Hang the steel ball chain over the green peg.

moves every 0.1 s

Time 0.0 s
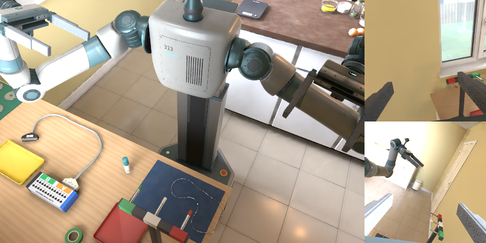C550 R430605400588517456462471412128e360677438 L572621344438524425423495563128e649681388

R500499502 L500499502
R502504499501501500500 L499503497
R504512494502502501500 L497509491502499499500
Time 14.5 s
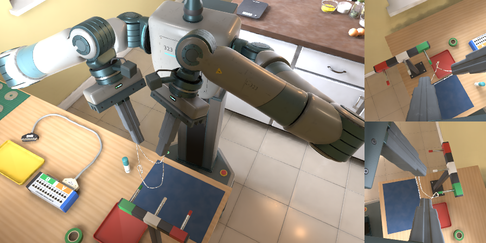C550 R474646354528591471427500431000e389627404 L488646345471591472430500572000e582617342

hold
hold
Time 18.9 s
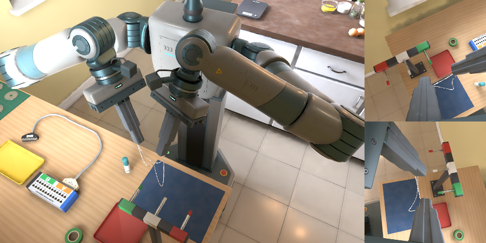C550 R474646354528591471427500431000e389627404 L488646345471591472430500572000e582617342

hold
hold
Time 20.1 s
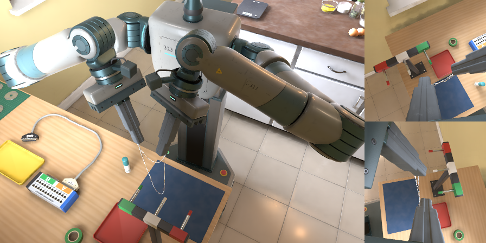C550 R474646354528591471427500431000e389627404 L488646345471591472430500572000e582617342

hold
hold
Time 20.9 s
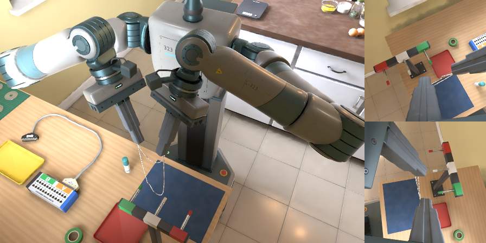C550 R474646354528591471427500431000e389627404 L488646345471591472430500572000e582617342

hold
hold
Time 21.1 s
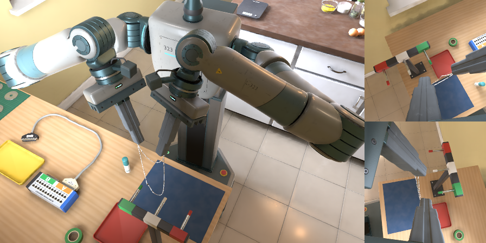C550 R474646354528591471427500431000e389627404 L488646345471591472430500572000e582617342

hold
hold
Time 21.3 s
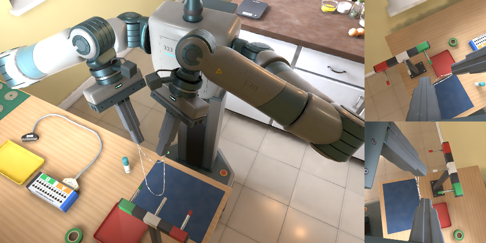C550 R474646354528591471427500431000e389627404 L488646345471591472430500572000e582617342

hold
hold
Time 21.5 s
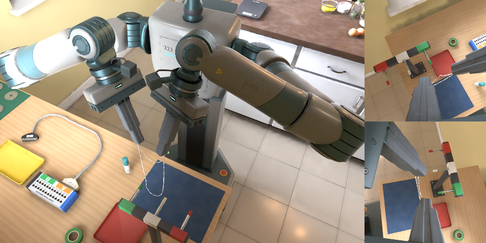C550 R474646354528591471427500431000e389627404 L488646345471591472430500572000e582617342

hold
hold
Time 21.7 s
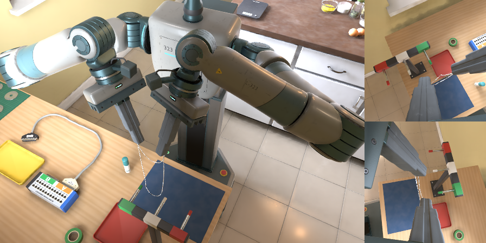C550 R474646354528591471427500431000e389627404 L488646345471591472430500572000e582617342

hold
hold
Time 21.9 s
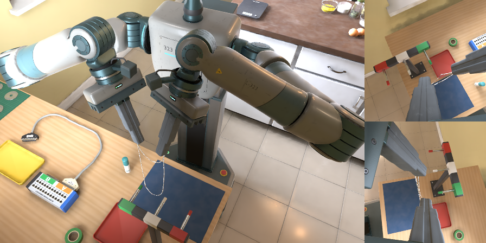C550 R474646354528591471427500431000e389627404 L488646345471591472430500572000e582617342

hold
hold
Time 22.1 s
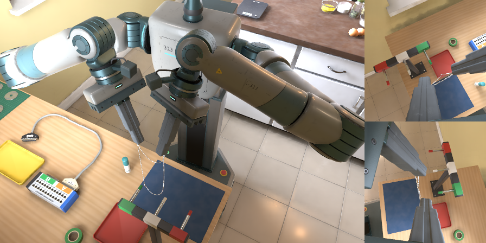C550 R474646354528591471427500431000e389627404 L488646345471591472430500572000e582617342

hold
hold
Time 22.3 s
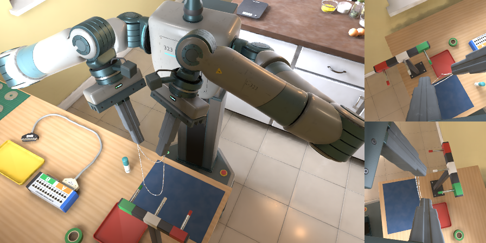C550 R474646354528591471427500431000e389627404 L488646345471591472430500572000e582617342

hold
hold
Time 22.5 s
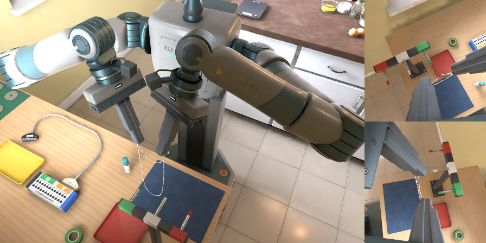C550 R474646354528591471427500431000e389627404 L488646345471591472430500572000e582617342

hold
hold
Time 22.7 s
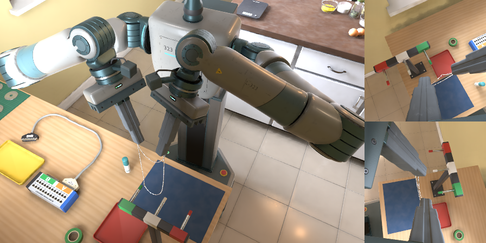C550 R474646354528591471427500431000e389627404 L488646345471591472430500572000e582617342

hold
hold
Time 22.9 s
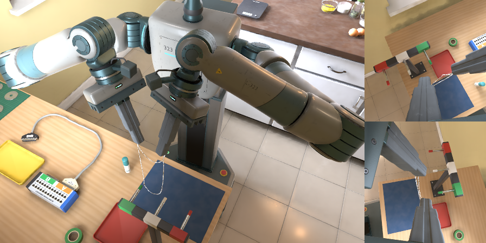C550 R474646354528591471427500431000e389627404 L488646345471591472430500572000e582617342

hold
hold
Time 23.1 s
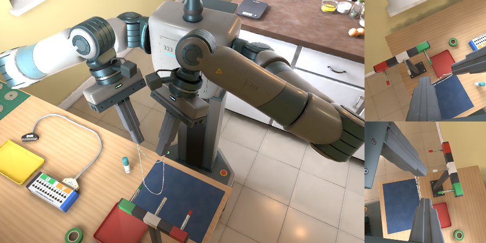C550 R474646354528591471427500431000e389627404 L488646345471591472430500572000e582617342

hold
hold
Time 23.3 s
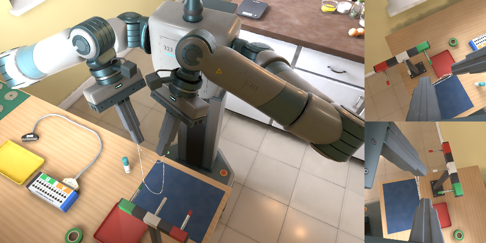C550 R474646354528591471427500431000e389627404 L488646345471591472430500572000e582617342

hold
hold
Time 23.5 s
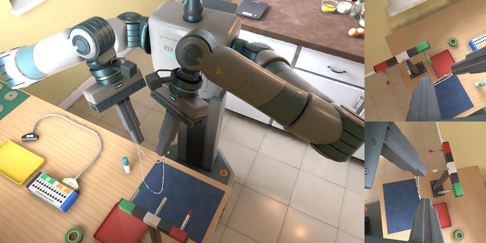C550 R474646354528591471427500431000e389627404 L488646345471591472430500572000e582617342

hold
hold
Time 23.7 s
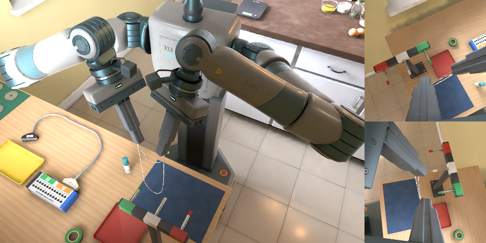C550 R474646354528591471427500431000e389627404 L488646345471591472430500572000e582617342

hold
hold
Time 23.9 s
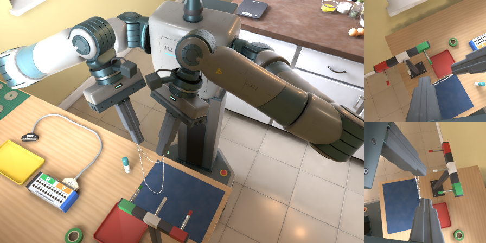C550 R474646354528591471427500431000e389627404 L488646345471591472430500572000e582617342

hold
hold
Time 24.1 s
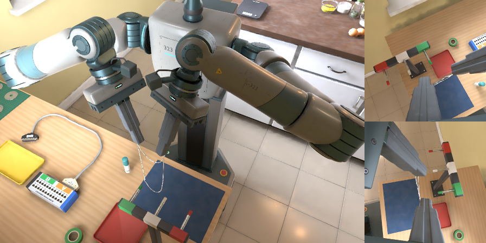C550 R474646354528591471427500431000e389627404 L488646345471591472430500572000e582617342

hold
hold
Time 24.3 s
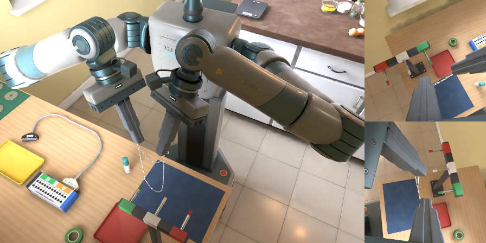C550 R474646354528591471427500431000e389627404 L488646345471591472430500572000e582617342

hold
hold
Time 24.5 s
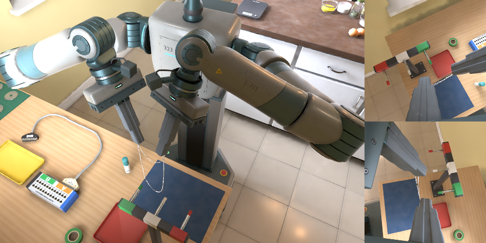C550 R474646354528591471427500431000e389627404 L488646345471591472430500572000e582617342

hold
hold
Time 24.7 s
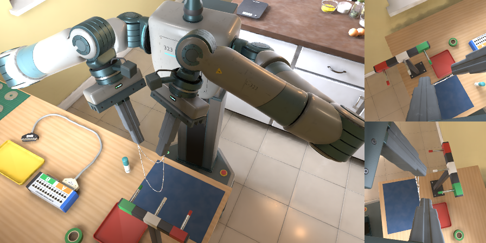C550 R474646354528591471427500431000e389627404 L488646345471591472430500572000e582617342

hold
hold
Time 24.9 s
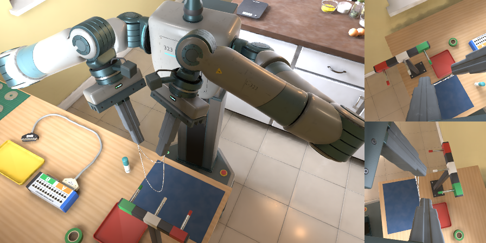C550 R474646354528591471427500431000e389627404 L488646345471591472430500572000e582617342

hold
hold
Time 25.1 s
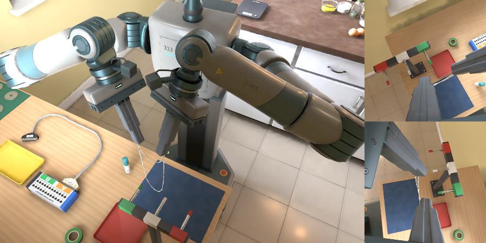C550 R474646354528591471427500431000e389627404 L488646345471591472430500572000e582617342

hold
hold
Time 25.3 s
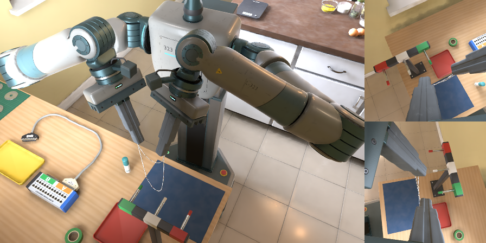C550 R474646354528591471427500431000e389627404 L488646345471591472430500572000e582617342

hold
hold
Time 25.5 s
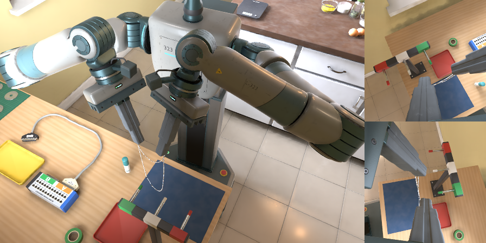C550 R474646354528591471427500431000e389627404 L488646345471591472430500572000e582617342

hold
hold
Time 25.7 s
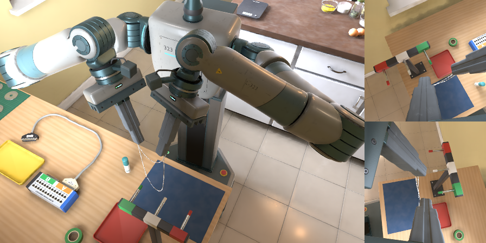C550 R474646354528591471427500431000e389627404 L488646345471591472430500572000e582617342

hold
hold
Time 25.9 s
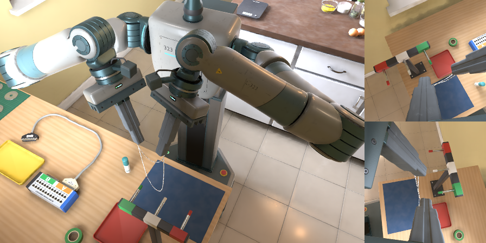C550 R474646354528591471427500431000e389627404 L488646345471591472430500572000e582617342

hold
hold
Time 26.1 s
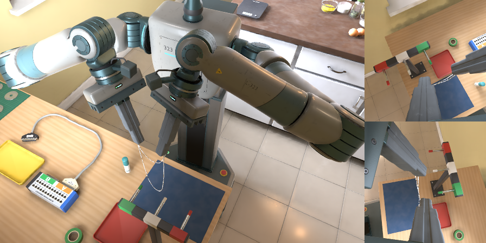C550 R474646354528591471427500431000e389627404 L488646345471591472430500572000e582617342

R498499499 L498499499
R496499495 L496499495
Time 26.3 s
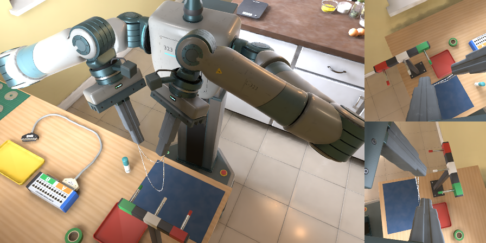C550 R474646354528591471427500431000e389627404 L488646345471591472430500572000e582617342

R492499488 L492499488
R489499481 L489499482
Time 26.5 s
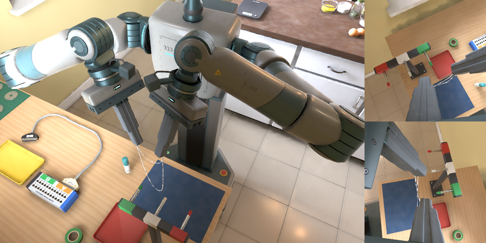C550 R473646353528591471428500431000e389627404 L487646344471591472431500572000e581617342

R485499475 L486499476
R483499472 L484499472
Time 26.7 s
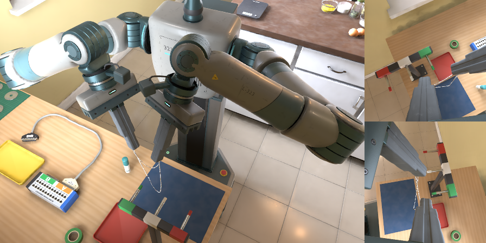C550 R470646348528592471428500431000e389628404 L485646340471592472430500572000e579618341

R482499470 L483499470
R483500471 L483500471
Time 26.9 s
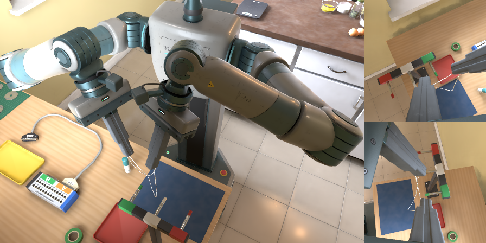C550 R467646343528592471428500431000e389628403 L482646335471592472431500572000e577619341

R485503474 L485503474
R488509479 L487508479
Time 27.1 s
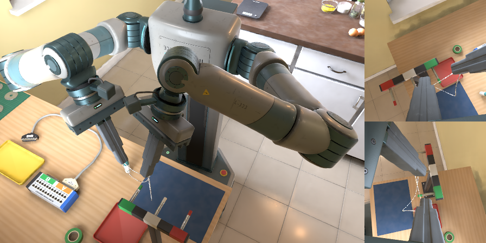C550 R465646340528592471428501431000e390629403 L480646331472592472430500572000e575619340

R492519485 L491518486
R495529492 L494529492
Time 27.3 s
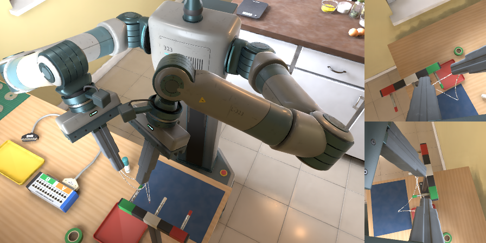C550 R463648335528592471428500431000e389630403 L477648327471592472431500572000e574621339

R497537496 L497537496e505521495
R499541499 L498540499
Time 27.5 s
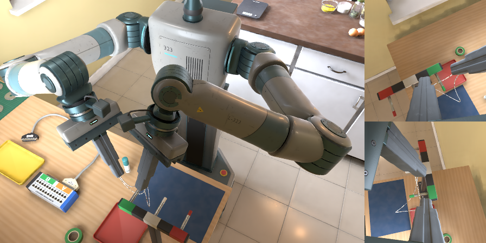C550 R462654334528592471427500431000e388634403 L477654326471592472430501572000e574625338

R501539501 L499538501
R501534502 L500534502
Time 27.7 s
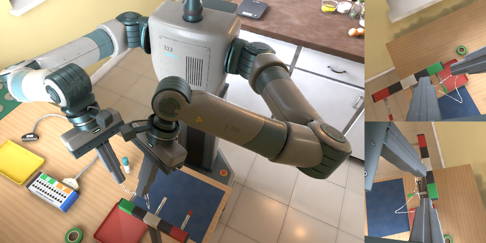C550 R463661334528592471428500431000e387639403 L476661325471591472431501572000e575628338

R500523502 L500523502
R500514502 L500514502
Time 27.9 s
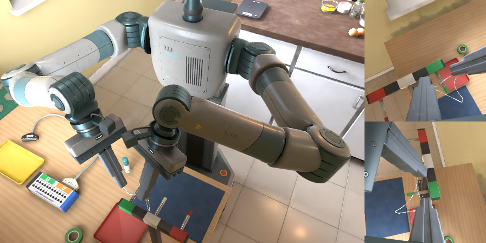C550 R463665334528591471428500431000e386642403 L476665325471591471430501572000e576631337

hold
R500502502
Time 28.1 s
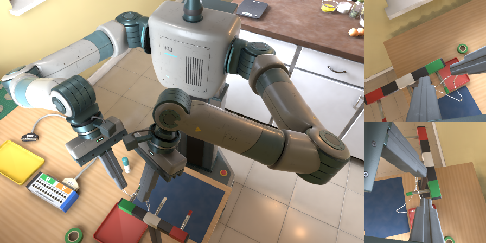C550 R463668334528591471427500431000e386643403 L476668326471591471430500572000e576632337

hold
hold
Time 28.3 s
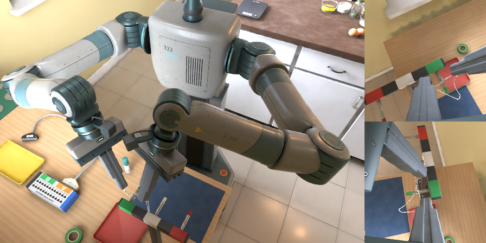C550 R463668334528591471427500431000e386643403 L476668326471591471430500572000e576632337

hold
hold
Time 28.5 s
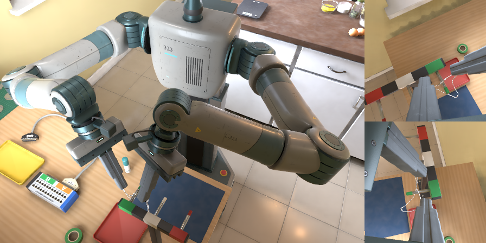C550 R463668334528591471427500431000e386643403 L476668326471591472430500572000e576632337

hold
hold
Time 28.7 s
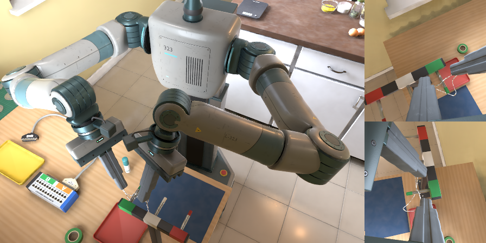C550 R463668334528591471427500431000e386643403 L476668326471591472430500572000e576632337

hold
hold
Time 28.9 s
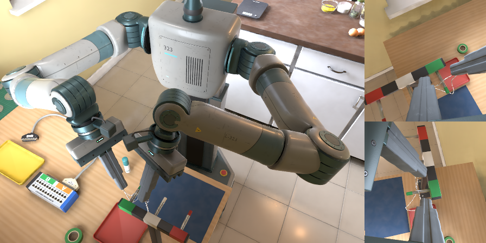C550 R463668334528591471427500431000e386643403 L476668326471591472430500572000e576632337

hold
hold
